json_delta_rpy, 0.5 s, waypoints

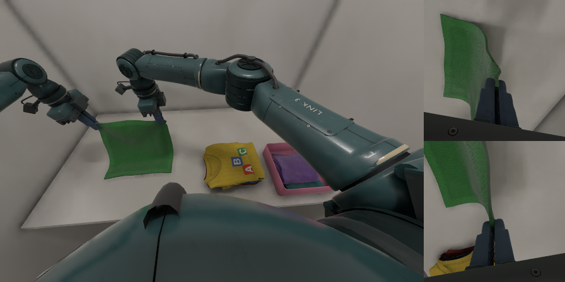R 548 72 971, 7 -6 -100, 99 -14 7, 4. L 581 306 968, 5 -23 -97, 99 -13 8, 3. Base. Head -14 50. Camera 104 -19 1334, 62 -16 -77, -24 -97 0

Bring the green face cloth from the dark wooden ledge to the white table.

{"right": {"position": {"x": 45.8, "y": -6.5, "z": -55.6}, "rotation": {"roll": -0.7, "pitch": -5.9, "yaw": 0.0}, "grip": 0.06}, "left": {"position": {"x": 45.9, "y": -6.5, "z": -55.0}, "rotation": {"roll": -0.8, "pitch": -5.6, "yaw": 0.5}, "grip": 0.00}, "base": {"forward": 0.0, "left": 0.1, "turn_left": 0.0}}
